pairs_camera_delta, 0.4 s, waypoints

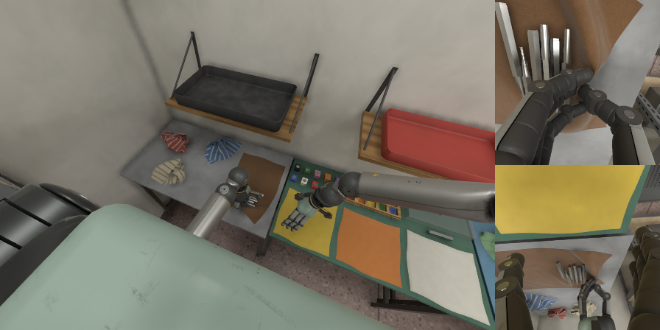R 197 194 768, -32 44 84, -39 75 -53, 126, tips 0 -75 145, 23 74 147, 0 74 147, -23 74 147. L -31 175 857, 1 56 83, -39 77 -51, 0, tips 0 9 144, 23 8 143, 0 -7 149, -23 7 143. Base. Head 23 54. Camera 846, 0 -58 -81

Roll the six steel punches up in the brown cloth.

R: position x=+0 y=+0 z=+0 rotation rx=+0.1 ry=-0.2 rz=-0.4 | L: position x=-10 y=+24 z=-5 rotation rx=+0.1 ry=-0.4 rz=+0.3 thumb thumb_x=+0 thumb_y=-15 thumb_z=-7 index index_x=+0 index_y=+1 index_z=+0 middle middle_x=+0 middle_y=+15 middle_z=-6 ring ring_x=+0 ring_y=+1 ring_z=+0 | base forward=+0 left=+0 turn_left=+0.0 | head pan=-0.1 tilt=-0.1
